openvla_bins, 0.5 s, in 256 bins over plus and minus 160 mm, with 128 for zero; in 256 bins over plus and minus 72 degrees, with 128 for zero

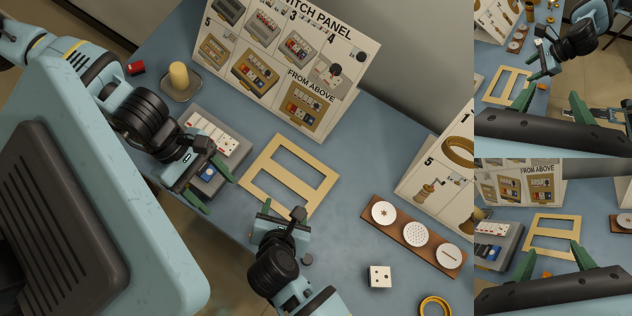R 104 110 981, 20 -43 88, 96 26 -9, 66. L -38 65 845, 56 64 52, -60 75 -27, 65. Base. Camera 1082, -1 -34 -94

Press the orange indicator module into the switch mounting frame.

188 162 113 127 141 163 153 174 169 196 128 130 132 150 128 128 128
